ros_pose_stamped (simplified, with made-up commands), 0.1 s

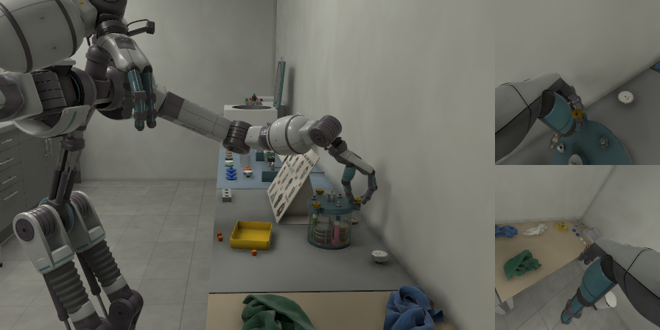R 459 -386 1299, 0 1 -100, 75 -66 -1, 119, tips 21 -14 152, 30 130 154, 6 130 155. L 890 260 967, 0 1 -100, -95 -31 0, 19, tips 21 -38 153, 33 -76 154, 8 -78 153. Base. Camera 953 -1176 1417, -29 93 -24, 95 30 1
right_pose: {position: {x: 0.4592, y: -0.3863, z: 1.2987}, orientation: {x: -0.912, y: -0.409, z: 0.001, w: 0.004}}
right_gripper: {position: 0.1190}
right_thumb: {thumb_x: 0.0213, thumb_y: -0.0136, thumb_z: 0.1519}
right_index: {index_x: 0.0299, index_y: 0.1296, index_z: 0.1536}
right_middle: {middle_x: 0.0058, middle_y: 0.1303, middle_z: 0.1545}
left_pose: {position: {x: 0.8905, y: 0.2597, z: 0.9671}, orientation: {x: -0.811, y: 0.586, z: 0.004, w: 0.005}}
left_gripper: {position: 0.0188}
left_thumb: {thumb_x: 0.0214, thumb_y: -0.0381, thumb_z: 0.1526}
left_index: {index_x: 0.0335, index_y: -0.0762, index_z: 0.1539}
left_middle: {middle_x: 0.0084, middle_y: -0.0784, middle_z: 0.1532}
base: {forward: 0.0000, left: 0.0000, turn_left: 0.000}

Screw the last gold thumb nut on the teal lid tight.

right_pose: {position: {x: 0.4599, y: -0.3864, z: 1.2981}, orientation: {x: -0.912, y: -0.409, z: 0.002, w: 0.004}}
right_thumb: {thumb_x: 0.0212, thumb_y: -0.0135, thumb_z: 0.1519}
right_index: {index_x: 0.0300, index_y: 0.1295, index_z: 0.1536}
right_middle: {middle_x: 0.0057, middle_y: 0.1302, middle_z: 0.1545}
left_pose: {position: {x: 0.8905, y: 0.2602, z: 0.9670}, orientation: {x: -0.675, y: 0.737, z: -0.003, w: 0.000}}
left_gripper: {position: 0.0041}
left_thumb: {thumb_x: 0.0217, thumb_y: -0.0488, thumb_z: 0.1502}
left_index: {index_x: 0.0330, index_y: -0.0739, index_z: 0.1535}
left_middle: {middle_x: 0.0084, middle_y: -0.0761, middle_z: 0.1524}
